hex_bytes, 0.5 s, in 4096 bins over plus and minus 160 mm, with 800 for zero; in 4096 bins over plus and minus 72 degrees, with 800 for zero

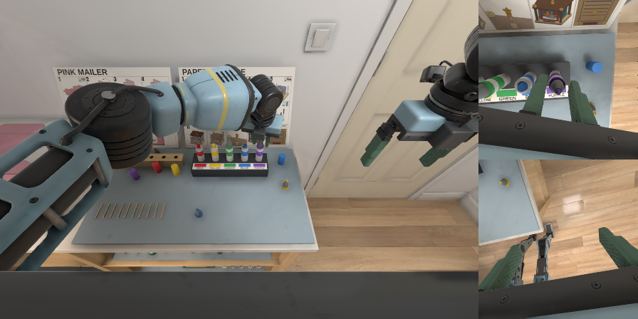R 313 298 250, 0 100 1, 100 0 0, 110. L 71 458 460, 7 97 25, 96 0 -26, 31. Base. Head 0 50. Camera 1395, 0 77 64, 100 0 0

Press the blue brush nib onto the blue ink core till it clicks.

8008008008008008000008677C956C8088007E5B86800800800800800
